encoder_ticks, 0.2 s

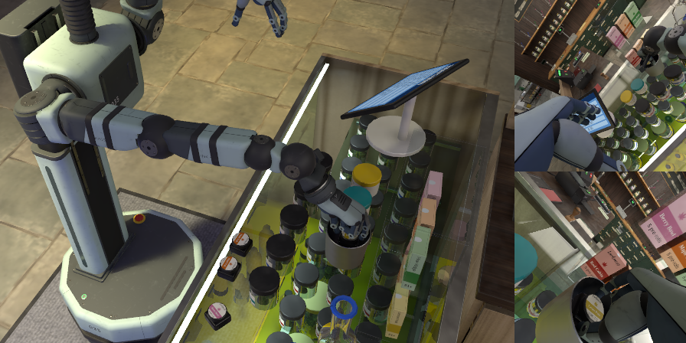R joints 102 -2 -7 12 -2 -46 10, 781 -197 72, 13 -1 -99, 99 -8 13, 26, tips 13 13 105, 13 65 106, 5 38 52, -8 35 48. L joints 167 -6 42 64 59 -58 -21, 485 34 347, 0 0 -100, -100 0 0, 81, tips 13 10 103, 18 -89 104, 3 -89 105, -11 -90 102. Torso joints 700. Camera 874 -913 975, -26 64 -72, 93 38 0
3213,2028,1967,2182,2020,1524,2165,26,13,13,105,13,65,106,5,38,52,-8,35,48,3948,1978,2524,2779,2720,1393,1808,81,13,10,103,18,-89,104,3,-89,105,-11,-90,102,700

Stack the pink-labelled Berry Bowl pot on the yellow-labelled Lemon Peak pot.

3229,2027,1954,2211,2005,1540,2181,27,13,12,105,13,65,106,5,37,55,-8,34,50,3949,1978,2524,2779,2718,1393,1809,81,13,10,103,18,-89,104,3,-89,105,-11,-90,102,701
